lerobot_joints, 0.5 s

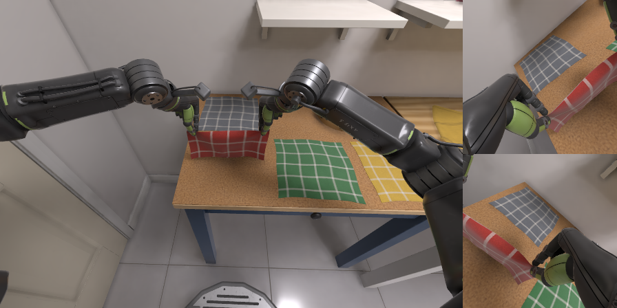R joints 74 31 -62 103 -128 86 -126, 538 -75 938, -2 8 -100, 98 18 0, 0, tips 16 35 125, 19 49 125, 6 45 63, -10 43 56, -22 42 51. L joints 97 44 -93 106 66 -65 61, 536 125 937, -1 -9 -100, -99 17 -1, 1, tips 15 -28 124, 18 -43 123, 6 -45 63, -10 -43 56, -22 -42 51. Torso joints 342. Base. Head 2 48. Camera 102 3 1309, 67 2 -75, 3 -100 0
{"right_j1.pos": 73.6, "right_j2.pos": 31.1, "right_j3.pos": -62.3, "right_j4.pos": 103.2, "right_j5.pos": -128.0, "right_j6.pos": 86.0, "right_j7.pos": -126.1, "right_grip.pos": 0, "right_thumb_x.pos": 15.6, "right_thumb_y.pos": 35.3, "right_thumb_z.pos": 125.1, "right_index_x.pos": 18.7, "right_index_y.pos": 49.2, "right_index_z.pos": 125.2, "right_middle_x.pos": 6.4, "right_middle_y.pos": 44.8, "right_middle_z.pos": 62.7, "right_ring_x.pos": -9.6, "right_ring_y.pos": 42.6, "right_ring_z.pos": 56.0, "right_little_x.pos": -21.7, "right_little_y.pos": 42.1, "right_little_z.pos": 51.0, "left_j1.pos": 96.6, "left_j2.pos": 43.8, "left_j3.pos": -92.8, "left_j4.pos": 106.4, "left_j5.pos": 65.9, "left_j6.pos": -65.2, "left_j7.pos": 60.8, "left_grip.pos": 1, "left_thumb_x.pos": 15.2, "left_thumb_y.pos": -28.4, "left_thumb_z.pos": 124.0, "left_index_x.pos": 18.1, "left_index_y.pos": -42.7, "left_index_z.pos": 122.6, "left_middle_x.pos": 6.3, "left_middle_y.pos": -45.1, "left_middle_z.pos": 62.5, "left_ring_x.pos": -10.4, "left_ring_y.pos": -43.3, "left_ring_z.pos": 56.1, "left_little_x.pos": -21.9, "left_little_y.pos": -41.7, "left_little_z.pos": 50.6, "t1.pos": 342.4, "forward.pos": 0.0, "left.pos": 0.0, "turn_left.pos": 0.0, "pan.pos": 2.0, "tilt.pos": 48.0}

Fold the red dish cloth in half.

{"right_j1.pos": 73.5, "right_j2.pos": 31.1, "right_j3.pos": -62.3, "right_j4.pos": 103.2, "right_j5.pos": -128.1, "right_j6.pos": 86.0, "right_j7.pos": -126.1, "right_grip.pos": 0, "right_thumb_x.pos": 16.2, "right_thumb_y.pos": 48.8, "right_thumb_z.pos": 121.0, "right_index_x.pos": 19.0, "right_index_y.pos": 37.5, "right_index_z.pos": 120.6, "right_middle_x.pos": 6.5, "right_middle_y.pos": 44.8, "right_middle_z.pos": 62.6, "right_ring_x.pos": -9.7, "right_ring_y.pos": 42.8, "right_ring_z.pos": 55.9, "right_little_x.pos": -21.4, "right_little_y.pos": 42.1, "right_little_z.pos": 51.0, "left_j1.pos": 96.6, "left_j2.pos": 43.8, "left_j3.pos": -92.7, "left_j4.pos": 106.4, "left_j5.pos": 65.9, "left_j6.pos": -65.2, "left_j7.pos": 60.8, "left_grip.pos": 0, "left_thumb_x.pos": 16.3, "left_thumb_y.pos": -39.3, "left_thumb_z.pos": 121.6, "left_index_x.pos": 19.2, "left_index_y.pos": -36.7, "left_index_z.pos": 119.7, "left_middle_x.pos": 6.4, "left_middle_y.pos": -44.3, "left_middle_z.pos": 63.2, "left_ring_x.pos": -10.6, "left_ring_y.pos": -43.5, "left_ring_z.pos": 56.0, "left_little_x.pos": -21.6, "left_little_y.pos": -41.7, "left_little_z.pos": 50.5, "t1.pos": 342.4, "forward.pos": 0.0, "left.pos": 0.0, "turn_left.pos": 0.0, "pan.pos": 1.9, "tilt.pos": 47.9}
